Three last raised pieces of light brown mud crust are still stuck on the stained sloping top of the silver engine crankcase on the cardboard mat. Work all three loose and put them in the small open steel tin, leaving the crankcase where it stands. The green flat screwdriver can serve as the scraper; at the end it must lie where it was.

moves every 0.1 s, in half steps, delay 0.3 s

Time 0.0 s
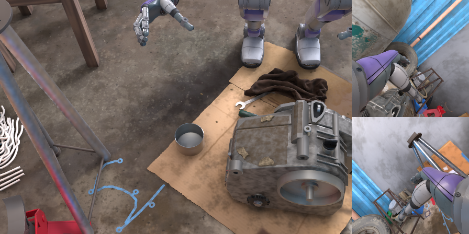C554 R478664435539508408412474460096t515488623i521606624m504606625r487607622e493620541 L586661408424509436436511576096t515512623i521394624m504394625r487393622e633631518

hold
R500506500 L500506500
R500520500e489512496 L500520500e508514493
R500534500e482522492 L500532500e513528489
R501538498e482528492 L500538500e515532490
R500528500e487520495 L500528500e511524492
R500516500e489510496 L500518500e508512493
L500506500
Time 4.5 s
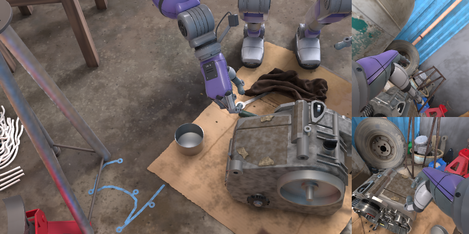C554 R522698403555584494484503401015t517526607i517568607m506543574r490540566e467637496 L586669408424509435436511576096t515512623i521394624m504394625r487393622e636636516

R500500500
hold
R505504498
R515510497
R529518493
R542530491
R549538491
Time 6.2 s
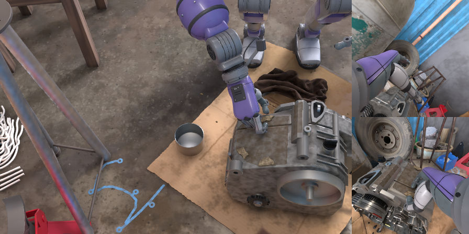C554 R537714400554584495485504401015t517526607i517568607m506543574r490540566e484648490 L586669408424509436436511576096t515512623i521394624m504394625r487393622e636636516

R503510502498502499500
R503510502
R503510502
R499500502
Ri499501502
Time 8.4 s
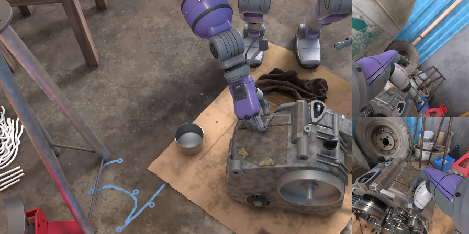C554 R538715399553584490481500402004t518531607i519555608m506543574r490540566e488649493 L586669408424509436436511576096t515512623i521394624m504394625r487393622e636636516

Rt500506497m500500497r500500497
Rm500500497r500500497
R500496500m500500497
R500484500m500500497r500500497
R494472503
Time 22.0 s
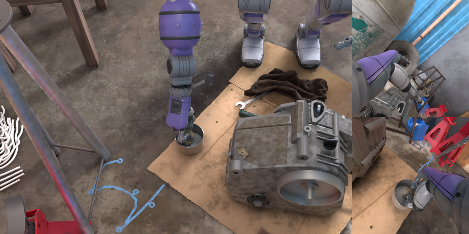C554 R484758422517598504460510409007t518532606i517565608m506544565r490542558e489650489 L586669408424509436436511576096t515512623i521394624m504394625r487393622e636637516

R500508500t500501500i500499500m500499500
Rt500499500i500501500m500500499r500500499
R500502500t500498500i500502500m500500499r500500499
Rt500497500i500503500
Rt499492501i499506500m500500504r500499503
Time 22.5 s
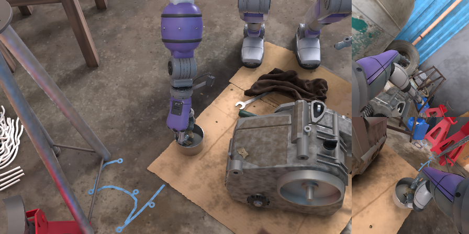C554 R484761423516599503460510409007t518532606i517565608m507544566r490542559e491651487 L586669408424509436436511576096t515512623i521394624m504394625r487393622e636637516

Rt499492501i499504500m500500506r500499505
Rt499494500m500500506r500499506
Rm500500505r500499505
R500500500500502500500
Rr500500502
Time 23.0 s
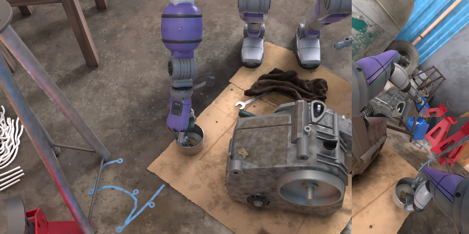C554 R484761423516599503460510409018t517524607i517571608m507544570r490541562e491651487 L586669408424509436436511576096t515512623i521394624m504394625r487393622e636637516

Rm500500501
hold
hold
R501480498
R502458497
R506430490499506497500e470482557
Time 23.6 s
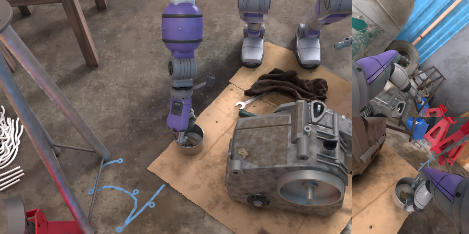C554 R484761423516599503459510409019t517523606i517571608m507544574r490540566e491651487 L586669408424509436436511576096t515512623i521394624m504394625r487393622e636637516

R513412480498512492500t500503500i500497500
R522402469497522489500t500502500i500498499
R528402458496530486500t501504499i501496498m500500498r500500498
R536408449495534484500t500499500i500499500m499500500r501500500
R538420444496534482500t500501500i500498500r500500499
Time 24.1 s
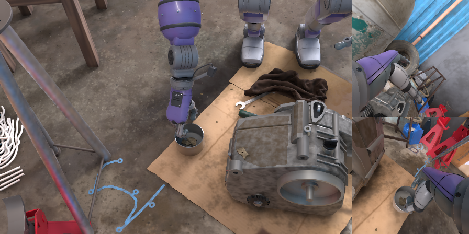C554 R486745420520598501454510412018t517524606i517570608m506544574r490540566e486648497 L586669408424509436436511576096t515512623i521394624m504394625r487393622e636637516

R542430441496534482500i500501501m500500501r500500501
R544436438495534484500i500498500
R549442433495536484500i500501500e547520462
R553450429495534484500e524514449
R559458423495534484500e511510435
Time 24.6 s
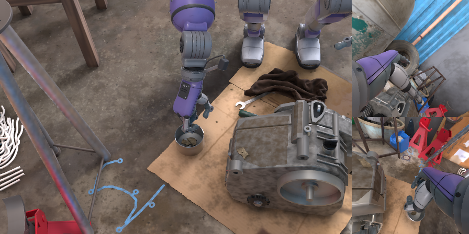C554 R495726408531595492434516427015t517526606i517567607m506544574r490540565e494650501 L586669408424509436436511576096t515512623i521394624m504394625r487393622e636637516

R566466420497532485500e508508424
R563488428497524489500e506506423
R558508438497514494500e505502430
R541524459499506497500e498498446
R525526480e492496466
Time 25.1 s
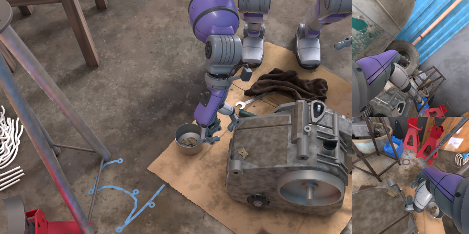C554 R510713389540589477418524449015t517526606i517568607m506544574r490540566e501654487 L586669408424509435436511576096t515512623i521394624m504394625r487393622e636636516

R510518494e491496483
Re496498495
R500500500
hold
R500502500
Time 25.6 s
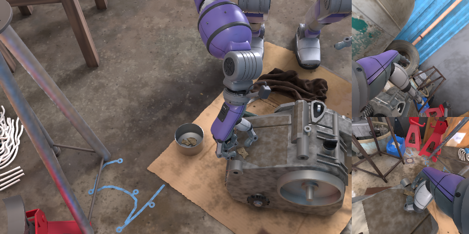C554 R520717380541587474415526454015t517526606i517568607m506544574r490540566e501653475 L586669408424509435436511576096t515512623i521394624m504394625r487393622e636636516

R502508497500502500500
R504514493
R503514495
R503512499t500502500i500498500
R503506499t500505500i500496500
hold
Ri501496500
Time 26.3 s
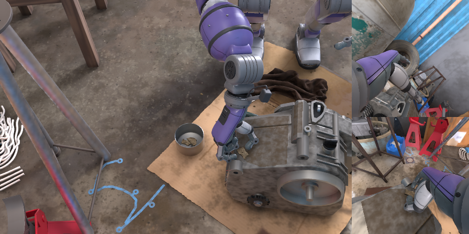C554 R520719379541587474415526455015t517526606i517568607m506544574r490540566e502653474 L586669408424509436436511576096t515512623i521394624m504394625r487393622e636636516

Rt500499500i500495500
Rt500497500
R503504499i500495500
Ri501495500
Ri501495500
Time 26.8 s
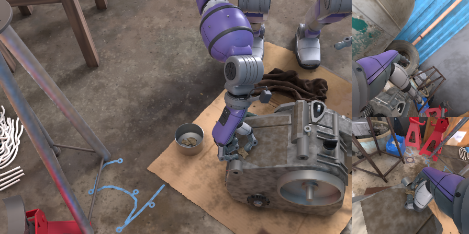C554 R520720379541587474415526455009t517530606i518564608m506544574r490540566e503653474 L586669408424509436436511576096t515512623i521394624m504394625r487393622e636636516

Ri501495500
Ri500495500
Rt500499501i499500500
Rt500502500i500498499m500500499r500500499
Rt501505499i501496497m500500497r500500497
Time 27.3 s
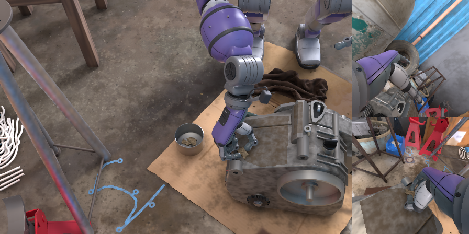C554 R520720379541587473415526455007t517528605i519558608m506544574r490540566e503653474 L586669408424509436436511576096t515512623i521394624m504394625r487393622e636636516

Rt501505499i501495497
R506502501m500500497r500500497
R506504501m500500497r500500497
R508502502m500500497
R511502504m500500497r500500497
R513500505
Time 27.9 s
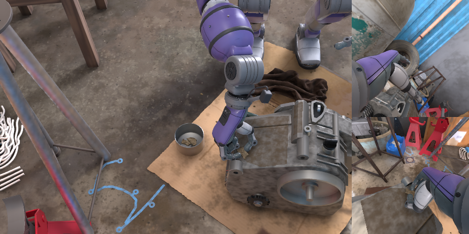C554 R520720379541587473415526455005t517531606i518558608m506544570r490540562e503653474 L586669408424509436436511576096t515512623i521394624m504394625r487393622e636636516

R515500506t500501499m500500497r500501497
R510502506m500500497
R509502505m500500497r500501498
Rm500501498r500501498
hold
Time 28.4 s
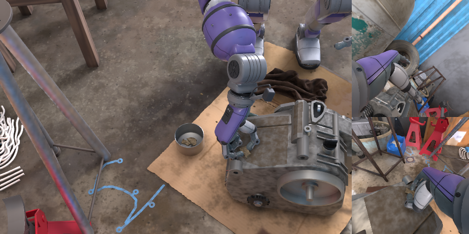C554 R522719379541587473415526455004t518532606i518558608m507544566r490541558e503654475 L586669408424509436436511576096t515512623i521394624m504394625r487393622e636636516

hold
R502492501
R499480502e483498502
R492466507t499501499m500500499r500501500e472496509
R484462516t499499499i501496498
R470472533502496501500t499498499m500500501r500500502
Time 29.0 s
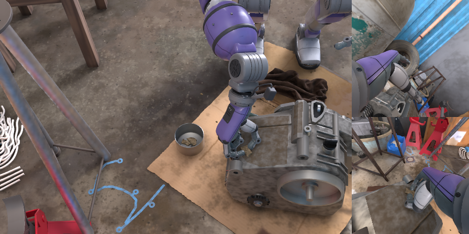C554 R523719380541587474415526455005t518531606i518558608m507545563r490542556e504654475 L586669408424509436436511576096t515512623i521394624m504394625r487393622e636636516

R456488551502490505500t499499499m500499503
R444510563502486508500t499501499
R439526571503482511500i500498499
R439538571503480511500i500499499m500500501r500500501
R439546571504478514500t500501499m500500501e442472546
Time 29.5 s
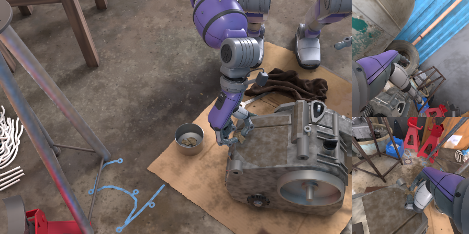C554 R517712386540588475416525453006t517529606i519556607m507545564r490542557e495652482 L586669408424509436436511576096t515512623i521394624m504394625r487393622e636636516

R439556569504476514500
R443562564504476514500t500501499i500497499r500499501
R448568560504476514500t500502500
R452572558504476514500i501496499
R456580553504478514500t500503499i501495498m500501499r500501499
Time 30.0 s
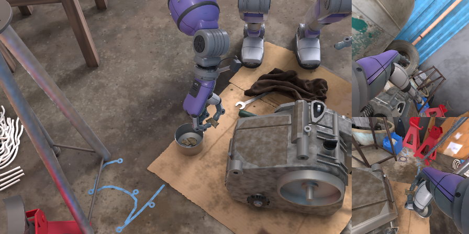C554 R501722405534593485423518438006t517530606i519557607m507544566r490542558e481646495 L586669408424509436436511576096t515512623i521394624m504394625r487393622e636637516

R464586544503482511500t500503498i501494497m500501498r500501498
R471588532502488508500t500504498
R477584524501492507500t500504497i501493496m500500498r500501498
R488572516
R496552507502498501500
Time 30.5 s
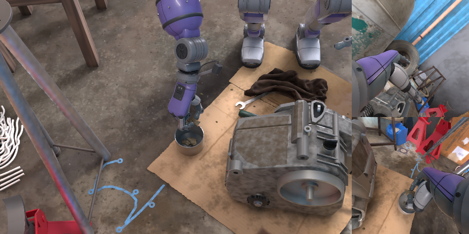C554 R488742419525597494436512424005t517531606i518557608m507545565r490542558e479645497 L586669408424509436436511576096t515512623i521394624m504394625r487393622e636637516

R499528502
hold
Rt499501498i501494497
Rt499499499i501496498m500500501
Rm500500502r500499502
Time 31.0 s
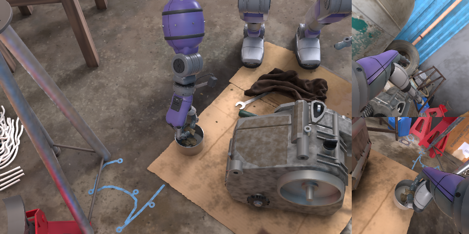C554 R485758423523597496439511422005t518531607i518558609m507545563r490543556e489650490 L586669408424509436436511576096t515512623i521394624m504394625r487393622e636637516

R497504501499500502500i501496498
R499510502t500501499m500500502r500499502
R501512503501500503500
R502510501i500498499
R499506502t500501500i500499500
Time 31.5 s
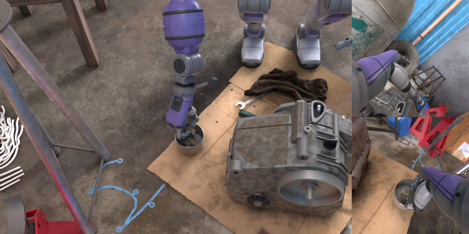C554 R485758423522597495438510422006t517530606i519557608m507545565r490542558e490650490 L586669408424509436436511576096t515512623i521394624m504394625r487393622e636637516

R500504500t500499500i500501500m500500499
Rt500498500i500501500
Rt500497501i500502500
Rt500495501i499509500m500499504r500499503
Rt500497500i499509499m500500506r500499505
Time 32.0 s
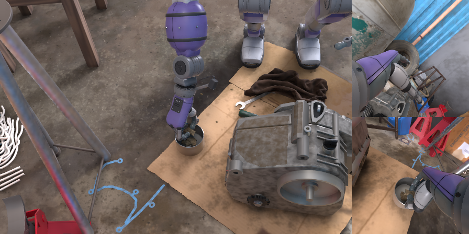C554 R485761423521598496438510422006t517530606i519557609m507545566r490542558e492651489 L586669408424509436436511576096t515512623i521394624m504394625r487393622e636637516

Rt500500499i499506499m500500506r500499505
R498494499t500503499m500500505r500499504
R498480499e475490516
R497460501498500499500r500500502e456480533
R499438502497500498500m500500501r500500501e444470547
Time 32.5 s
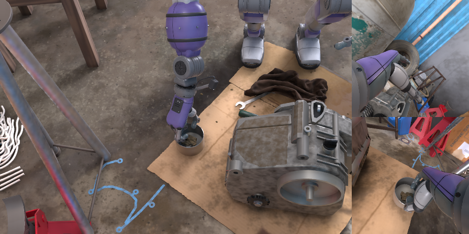C554 R485761423521598496438510422015t517525607i518566608m507544571r490541563e492651488 L586669408424509436436511576096t515512623i521394624m504394625r487393622e636637516

R498416503492500493500t500495500i499505500e435460558
R497406505488498489500t500490501i499510500e436454561
R494400506483498486500t498486505i498515505e440448563
R493398505479498484500t497487508i498513508e446444559
R489398508478498483500e452442558
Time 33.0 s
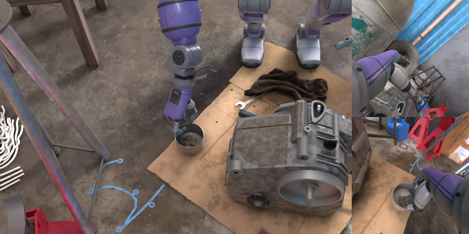C554 R485748423522597493438509422013t517527606i517567608m507544574r490540566e481646498 L586669408424509436436511576096t515512623i521394624m504394625r487393622e636636516

R486400508478496483500i500503504
R486406508479496484500t499498502
R489418508484498488500t500499501
R490434506487500490500t501499501
R490450506491500492500
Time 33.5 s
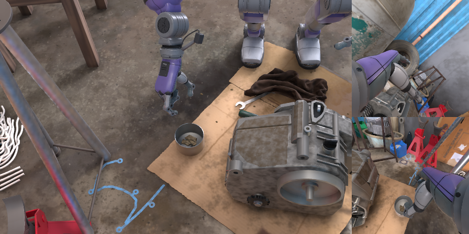C554 R483722425535591478441503420038t514511614i515584616m507544574r490540566e468631513 L586669408424509436436511576096t515512623i521394624m504394625r487393622e636637516

R491468504
R495486502
R498496499
hold
hold
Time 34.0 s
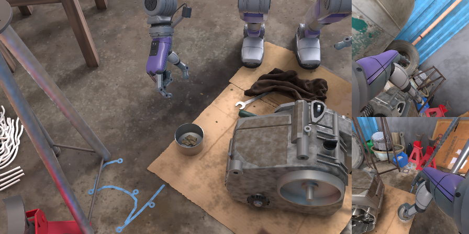C554 R481706426542585470442500419040t515509615i515584617m507544574r490540566e463622520 L586669408424509436436511576096t515512623i521394624m504394625r487393622e636637516

hold
hold
hold
hold
hold
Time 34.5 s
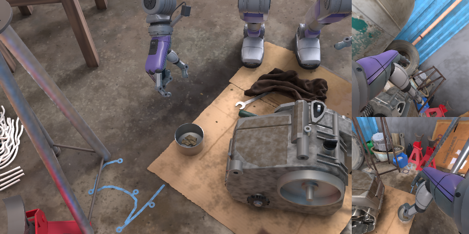C554 R481706426543585470442500419040t515509615i515584617m507544574r490540566e463621520 L586669408424509436436511576096t515512623i521394624m504394625r487393622e636637516

hold
hold
hold
hold
hold
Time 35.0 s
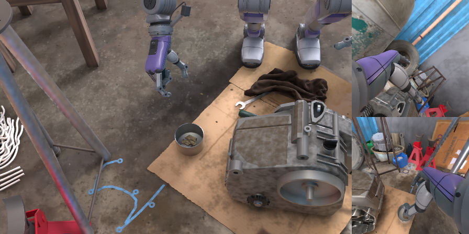C554 R481706426543585470442500419040t515509615i515584617m507544574r490540566e463621520 L586669408424509436436511576096t515512623i521394624m504394625r487393622e636637516

done
